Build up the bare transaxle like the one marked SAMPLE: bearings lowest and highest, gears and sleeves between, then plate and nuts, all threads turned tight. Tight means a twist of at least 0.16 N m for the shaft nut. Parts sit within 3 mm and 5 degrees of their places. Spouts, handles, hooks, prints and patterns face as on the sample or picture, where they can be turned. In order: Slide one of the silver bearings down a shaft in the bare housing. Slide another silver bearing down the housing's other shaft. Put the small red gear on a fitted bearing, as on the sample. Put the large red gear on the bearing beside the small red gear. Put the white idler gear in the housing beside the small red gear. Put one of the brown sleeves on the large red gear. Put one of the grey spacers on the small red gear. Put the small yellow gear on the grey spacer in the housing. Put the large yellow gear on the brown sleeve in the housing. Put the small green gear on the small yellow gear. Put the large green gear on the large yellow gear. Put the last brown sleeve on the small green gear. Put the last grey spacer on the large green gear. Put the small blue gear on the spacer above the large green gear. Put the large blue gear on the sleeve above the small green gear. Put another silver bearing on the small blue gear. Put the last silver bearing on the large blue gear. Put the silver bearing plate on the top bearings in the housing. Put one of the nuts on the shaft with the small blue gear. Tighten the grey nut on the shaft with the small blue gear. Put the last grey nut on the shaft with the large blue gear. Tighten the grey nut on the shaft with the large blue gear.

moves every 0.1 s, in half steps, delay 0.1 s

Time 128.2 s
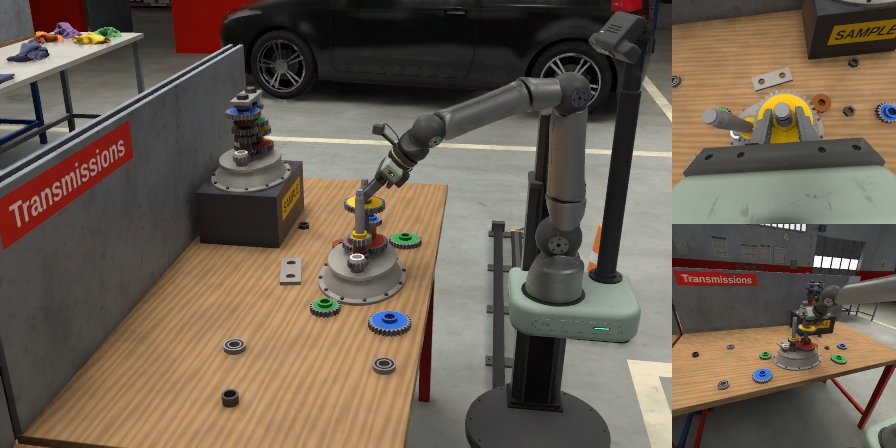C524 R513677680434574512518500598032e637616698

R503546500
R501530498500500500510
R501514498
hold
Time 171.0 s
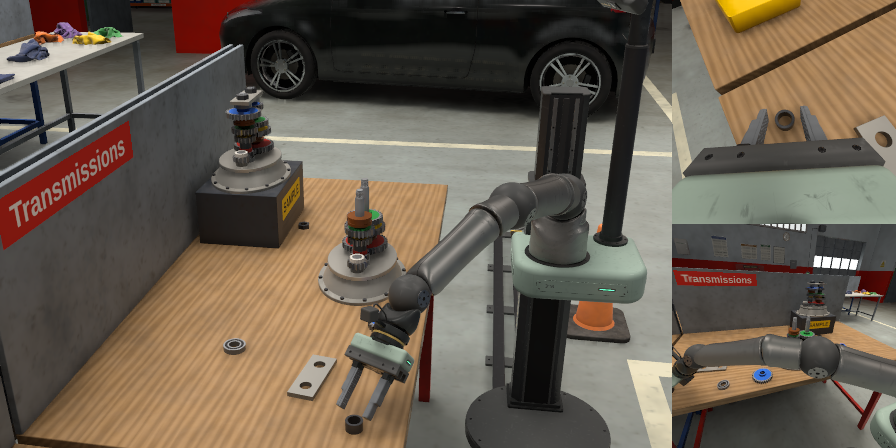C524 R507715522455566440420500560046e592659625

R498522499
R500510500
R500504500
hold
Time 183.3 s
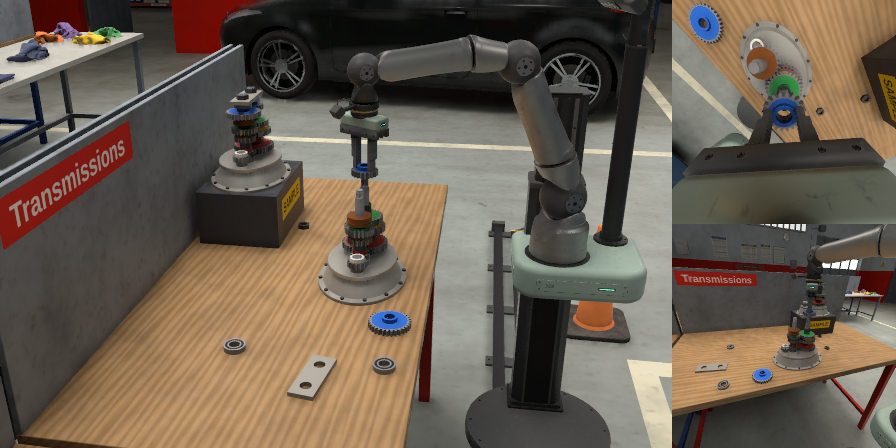C524 R515655679500600500424500565033e605596692

R502538501
R500540500
R500548500
R500554500
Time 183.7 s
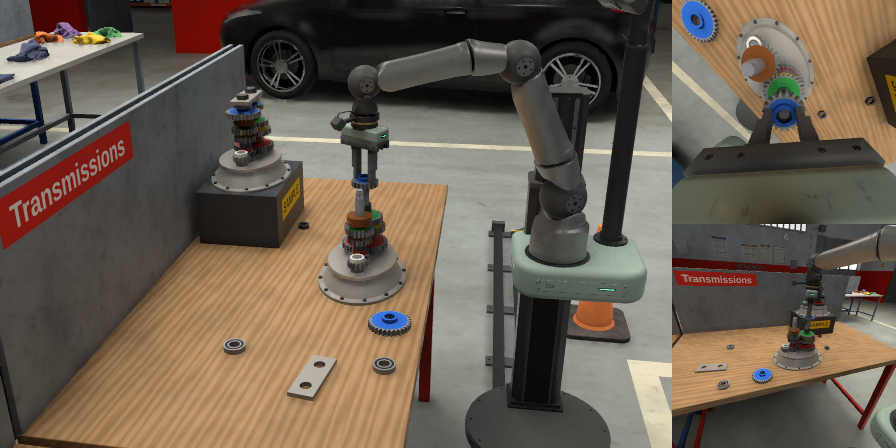C524 R515663679499600500424500565033e605596692

R500544500
R500530500500500500510e492502506
R502514501500500500509
R502504501
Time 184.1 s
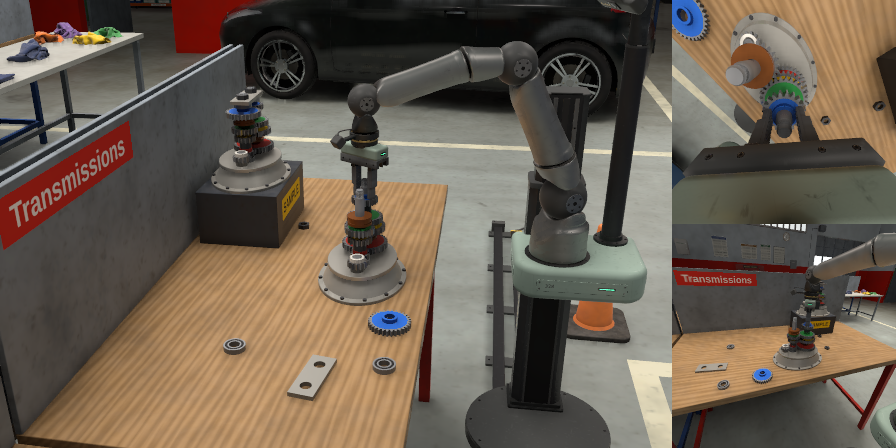C524 R515673679500600500424500565033e603596692

hold
hold
hold
R500474500
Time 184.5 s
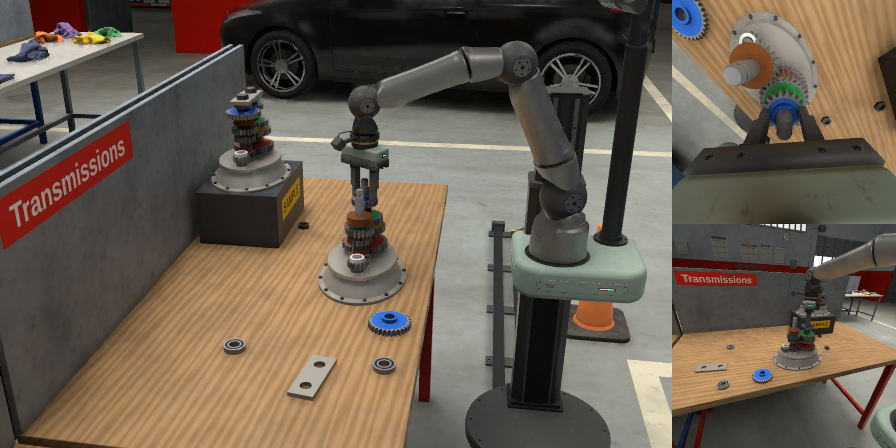C524 R515674679499600500424500565042e603596693

R501446498
R508424491
R517420477500500500506
R534450451
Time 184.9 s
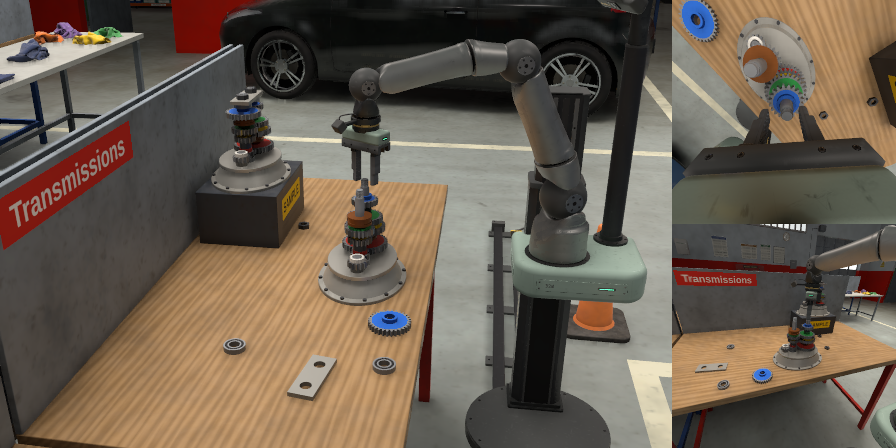C524 R516661678499600500424499565046e605595693

R547494427
R547530417
R539550418500502500500
R528560418
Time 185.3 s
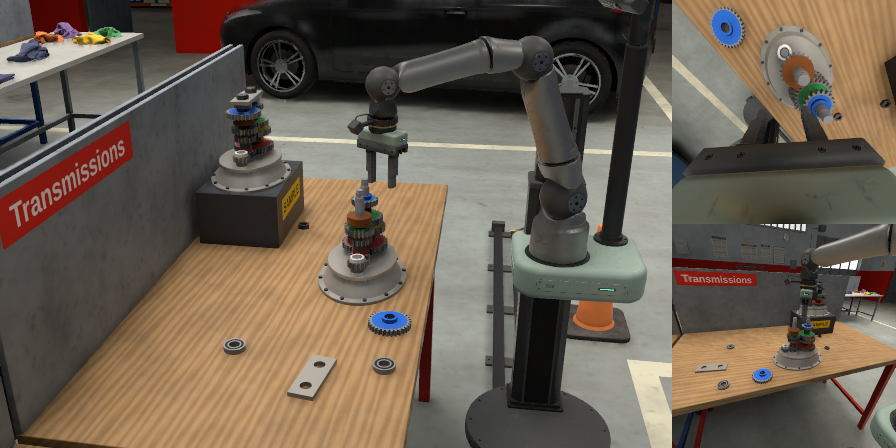C524 R526661662499600500424499565048e611593691

R519564419
R511566420
R504566419498500499500
R496566418
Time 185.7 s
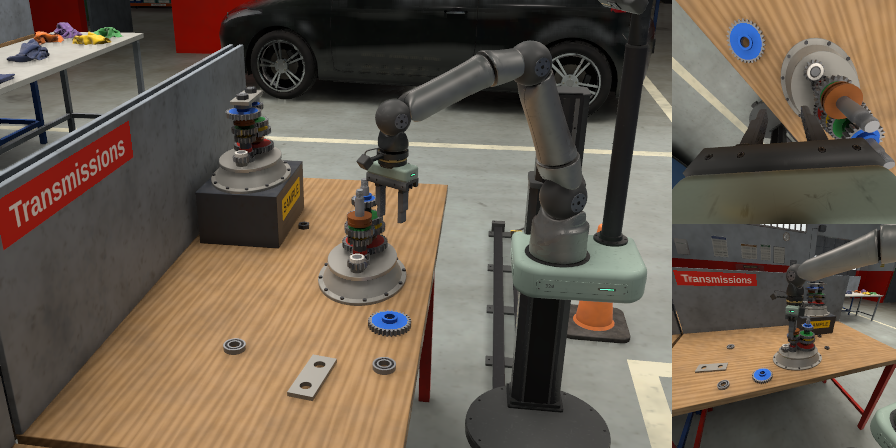C524 R530676644499600500424499565048e609595685

R491564418500502500500
R489562417
R491564416
R492568420
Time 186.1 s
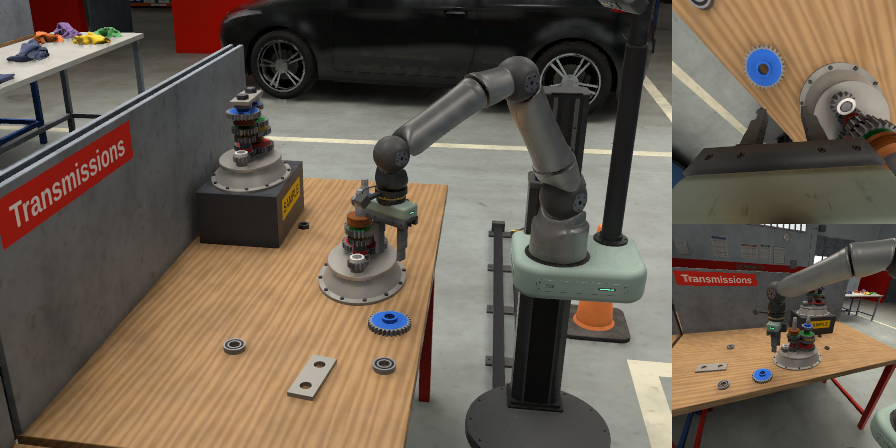C524 R528690626500600500425500566048e601601674

R496570428
R499566452
R500554476
R498532493
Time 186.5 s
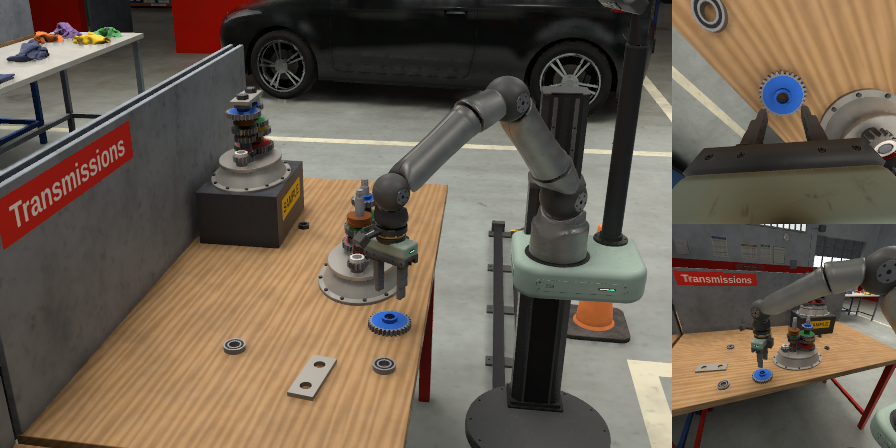C524 R527705612500600500425500566048e593610664

R500512497
hold
hold
hold
R500516500
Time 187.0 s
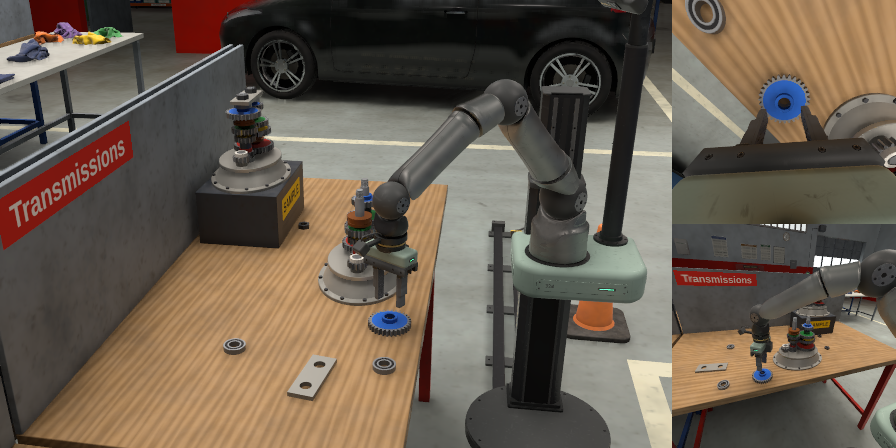C524 R527708611500600500425500566048e592612662

R500534500
R500542500
R502538501
R500532500
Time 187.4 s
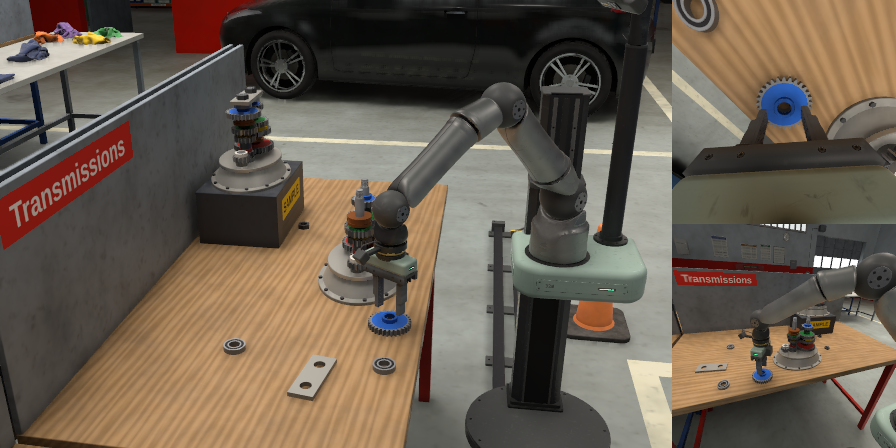C524 R527714611500600500425500566048e591614661

R500524500
hold
R500502500
R500500500500500500460
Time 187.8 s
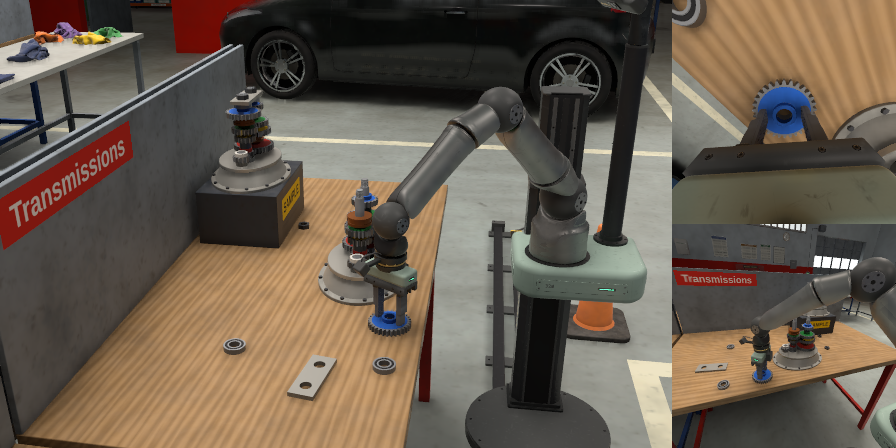C524 R527719612500600500425500566048e589615660

R500500500500500500460
R500500500500500500460
R501500498500500500490
R500496500500500500490
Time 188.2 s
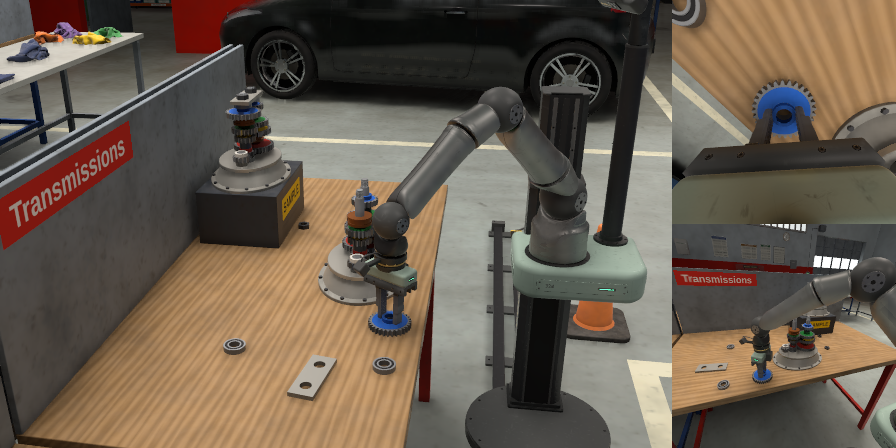C524 R527719612500600500425500566032e589615660

R500474500500500500490
R499446504
R494418516
R487400531
